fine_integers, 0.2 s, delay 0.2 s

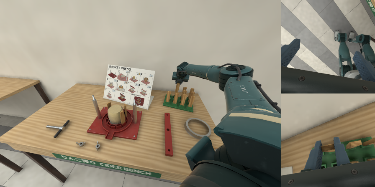R 525 -725 163, 35 -50 -79, -82 -57 -1, 24. L 364 327 391, -1 -1 -100, -15 -99 1, 110. Base. Head -35 34. Camera 102 -51 551, 68 -48 -56, -58 -82 0
52487,-72537,16296,24146,-12620,8262,2394,36351,32652,39141,31242,-2308,-113,10999,0,0,0,-6131,5936

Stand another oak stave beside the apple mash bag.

53267,-67128,24103,25480,-10685,8713,1191,36336,32659,39145,31241,-2310,-109,10999,-4,11,-2,-6129,5936
